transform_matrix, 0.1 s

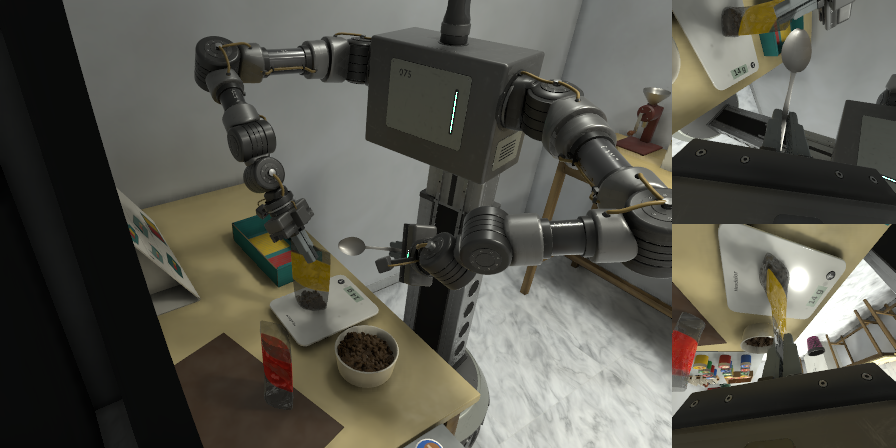R 458 -38 160, -16 54 -83, -96 -28 0, 2. L 385 140 234, -39 -78 -49, -42 -32 85, 8. Base. Camera 1058 604 808, -61 -58 -54, -70 72 3
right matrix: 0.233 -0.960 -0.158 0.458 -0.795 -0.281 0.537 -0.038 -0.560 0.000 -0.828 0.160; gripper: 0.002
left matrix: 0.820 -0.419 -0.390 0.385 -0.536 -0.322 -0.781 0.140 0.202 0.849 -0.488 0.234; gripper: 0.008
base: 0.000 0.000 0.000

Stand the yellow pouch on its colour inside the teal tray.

right matrix: 0.234 -0.960 -0.157 0.458 -0.794 -0.282 0.538 -0.038 -0.560 -0.001 -0.828 0.179; gripper: 0.000
left matrix: 0.820 -0.420 -0.390 0.385 -0.536 -0.321 -0.781 0.140 0.203 0.849 -0.488 0.235; gripper: 0.000
